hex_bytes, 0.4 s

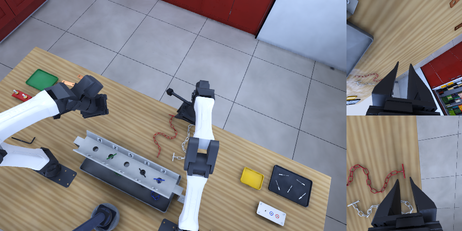R 74 949 473, -26 96 9, 37 1 93, 27. L -280 856 434, 24 91 33, -17 -30 94, 27. Camera 1788, 5 90 44, 100 -6 0

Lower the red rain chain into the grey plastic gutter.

7D67D98B583F7F1812A27800800800800800800A27
